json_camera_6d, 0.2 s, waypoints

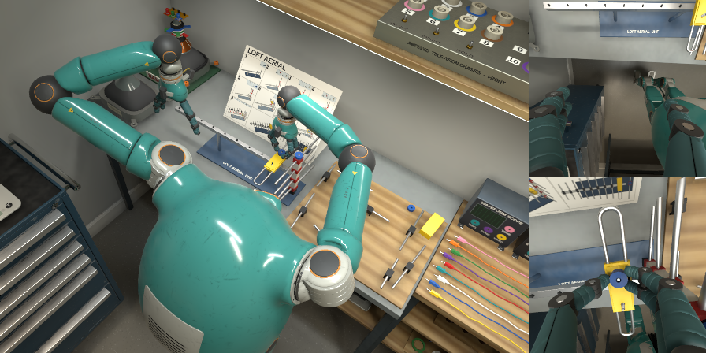R 57 -87 1393, -7 62 78, 77 53 -35, 19, tips 0 -19 145, 12 17 147, -12 16 147. L -255 -171 1201, -6 62 78, 80 50 -33, 126, tips 0 75 145, 12 -74 147, -12 -74 147. Base. Camera 1186, 6 -62 -78
{"right": {"position": [0.057, -0.087, 1.393], "rotation": [0.632, -0.582, 0.512, 0.772, 0.528, -0.353], "gripper": 0.019, "thumb": [0.000, -0.019, 0.145], "index": [0.012, 0.017, 0.147], "middle": [-0.012, 0.016, 0.147]}, "left": {"position": [-0.255, -0.171, 1.201], "rotation": [0.601, -0.605, 0.522, 0.797, 0.504, -0.334], "gripper": 0.126, "thumb": [0.000, 0.075, 0.145], "index": [0.012, -0.074, 0.147], "middle": [-0.012, -0.074, 0.147]}, "base": [0.000, 0.000, 0.000]}

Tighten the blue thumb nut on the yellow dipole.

{"right": {"position": [0.057, -0.087, 1.394], "rotation": [0.632, -0.582, 0.512, 0.772, 0.529, -0.353], "gripper": 0.026, "thumb": [0.000, -0.023, 0.145], "index": [0.012, 0.022, 0.147], "middle": [-0.012, 0.022, 0.146]}, "left": {"position": [-0.256, -0.171, 1.202], "rotation": [0.601, -0.605, 0.522, 0.797, 0.504, -0.334], "gripper": 0.126, "thumb": [0.000, 0.075, 0.145], "index": [0.012, -0.074, 0.147], "middle": [-0.012, -0.074, 0.147]}, "base": [0.000, 0.001, 0.000]}
